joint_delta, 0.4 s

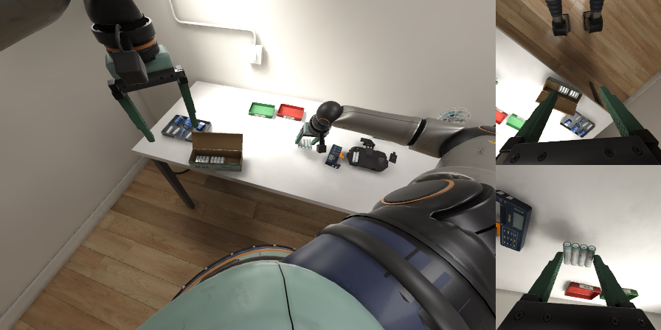R joints 21 78 -36 107 -126 68 -117, 427 -471 60, 33 -21 -92, 54 84 -1, 57. L joints 109 7 -81 79 107 -104 76, 411 -17 336, 0 0 -100, 0 100 0, 80. Torso joints 323. Camera 105 -34 573, 52 -27 -81, -46 -89 0

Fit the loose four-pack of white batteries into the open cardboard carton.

R623479554537592692467490 L500500500499500500499500
